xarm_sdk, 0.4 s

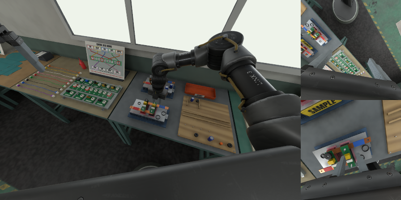R 532 -112 976, 1 0 -100, -54 -84 -1, 32. L 400 320 1362, 0 0 -100, -22 98 0, 110. Base. Camera 124 -11 1532, 61 -8 -79, -14 -99 0
right.set_servo_cartesian([532.1, -111.9, 976.2, -179.7, -0.5, -32.7])
right.set_gripper_position(249)
left.set_servo_cartesian([400.0, 320.0, 1362.1, 179.8, 0.0, -167.3])
left.set_gripper_position(850)
base.move(0.0, 0.0, 0.0)

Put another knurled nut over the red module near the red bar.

right.set_servo_cartesian([461.0, -190.1, 946.9, -179.9, 0.1, -30.5])
right.set_gripper_position(280)
left.set_servo_cartesian([400.0, 320.8, 1361.6, 179.8, 0.0, -167.3])
